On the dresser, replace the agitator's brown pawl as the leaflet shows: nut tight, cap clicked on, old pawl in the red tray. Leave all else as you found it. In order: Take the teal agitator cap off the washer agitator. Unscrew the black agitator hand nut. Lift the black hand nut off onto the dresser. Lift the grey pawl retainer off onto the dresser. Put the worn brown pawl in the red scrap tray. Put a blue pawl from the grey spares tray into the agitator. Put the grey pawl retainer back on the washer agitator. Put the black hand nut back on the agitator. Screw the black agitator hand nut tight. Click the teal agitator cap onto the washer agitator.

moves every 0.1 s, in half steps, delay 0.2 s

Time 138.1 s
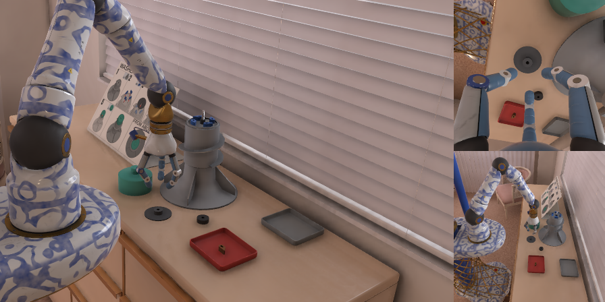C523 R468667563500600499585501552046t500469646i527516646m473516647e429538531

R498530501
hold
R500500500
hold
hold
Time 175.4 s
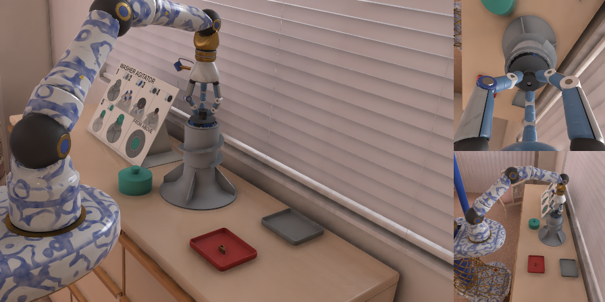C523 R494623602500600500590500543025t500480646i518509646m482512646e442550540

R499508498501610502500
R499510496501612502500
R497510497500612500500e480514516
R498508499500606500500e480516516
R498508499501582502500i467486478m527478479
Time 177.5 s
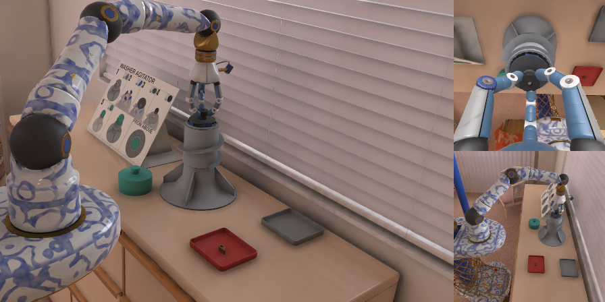C523 R495623601500600500517500401025t500480646i520508646m484513645e435555546

Rt500499500i500501500
Rt500498500i500501500m498500500
R500498500t500498500i500501499m498500500
R500478500t500494500i503504499m494501500
R491458498t500490500i507508499m489503500
R455460496i507508500m491502501
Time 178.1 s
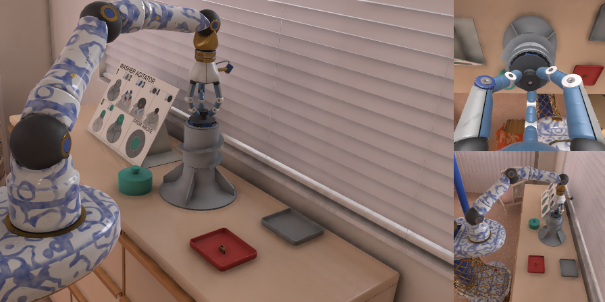C523 R494623602500600500516500401031t500477646i523509647m482515646e435555546

R416474496i504505500m495501501
R393510496e416468482
R389548495m499499500e413480487
R398576497
R406590497
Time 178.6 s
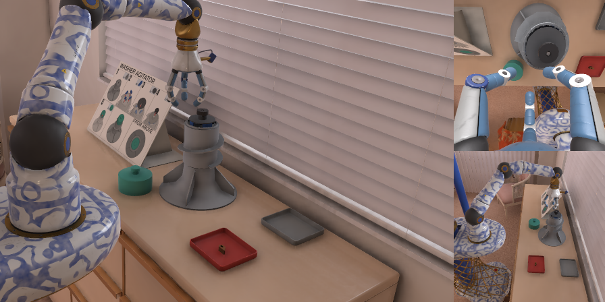C523 R478617601500600501516501401050t500468646i529517646m472517646e423547542

R418602498498498501500
R427608497
R435612497
R448612498
R468590498
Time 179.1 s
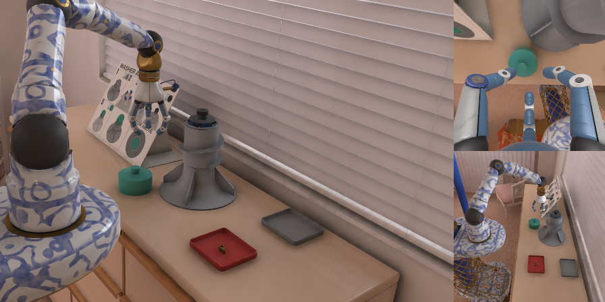C523 R454643600500600500516500401050t500467646i529517646m471516646e406549542

R485562498e490528517
R496528499e494514508
R498506501e499504502
hold
hold
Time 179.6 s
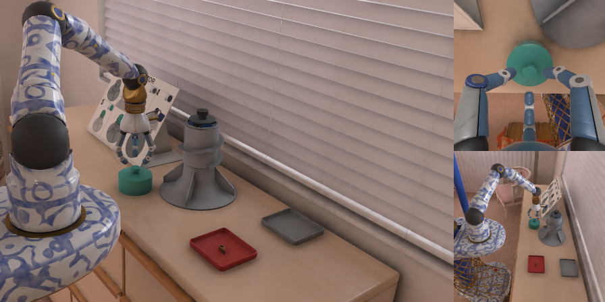C523 R446664600500600499516499401050t500467646i529517646m471516646e402557547

R501516498t500504500i497498500m504498500
R503532497
R502534499t500504500i497498500
R502530499t500504500i497498500m504498500
R501524498t500504500i497498500m504498500
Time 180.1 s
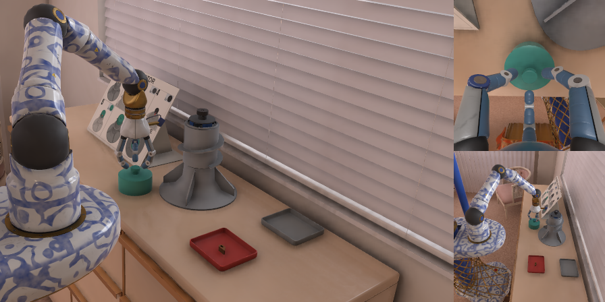C523 R446668600500600500516500401044t500471646i527515646m474515646e403559548

R500514500t500504500i497498500m504498500
R500506500t500504500i497498500m504498500
Rt500504500i497498500m504498500
Rt500504500i497498500m504498500
R500498500t500499500i497498500m504498500
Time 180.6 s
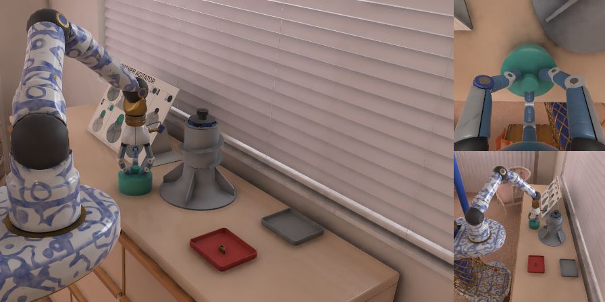C523 R446673599500600500516500401032t500477646i523513646m480512646e403562550

Rt500499500i497499501m499500500
Ri497499501m499500500
Ri496498500
R500498500t500505498i494497497m507496497
R500488500t500512495i487492492m516491492
R500472500t500514494i484491491m518489491
R502440499t500515493i482490489m520488489
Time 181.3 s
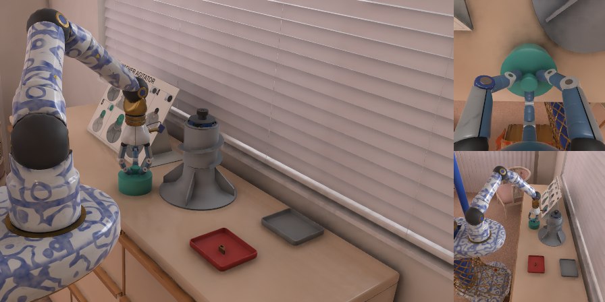C523 R446673599500600500516500401027t500477646i518510647m481511647e403562550

R504412499t500518492i479489488m523487487
R508392500t500520490i476487485m525485484
R515380500t500522488i474486482m528484481
R523378500t500524487i471484480m530482478e508460469
R531380500e513468473
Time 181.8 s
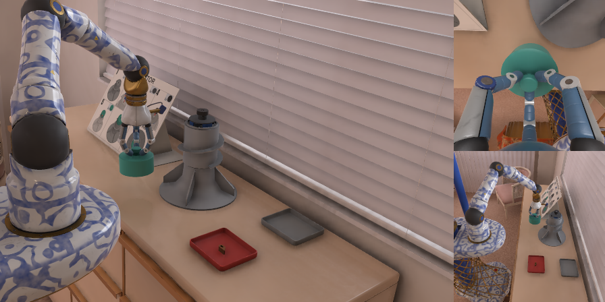C523 R447654600500600500516500401023t500480646i517509645m483510646e403552543

R540384501e526474480
R552386502e536480488
R565396503e545490498
R578404504e554500508
R590418504
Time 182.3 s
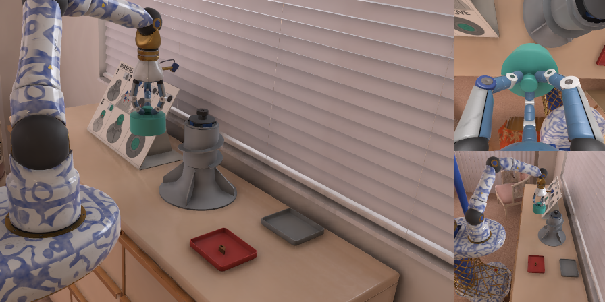C523 R456621600500600500516500401023t500480645i517509645m483510646e408543536

R603436505
R611458505
R609482503
R584506502
R552520502
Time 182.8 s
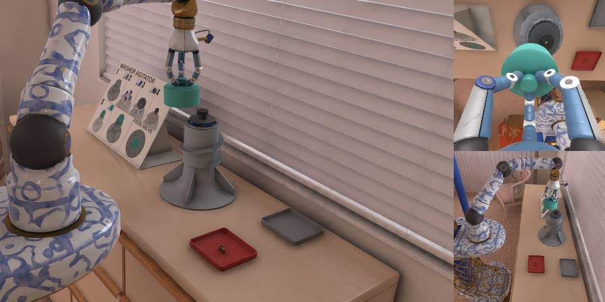C523 R482601601500600500516500401023t500480645i517509645m483510646e428547541

R521514502
R506504500
hold
hold
R500520500i471485481
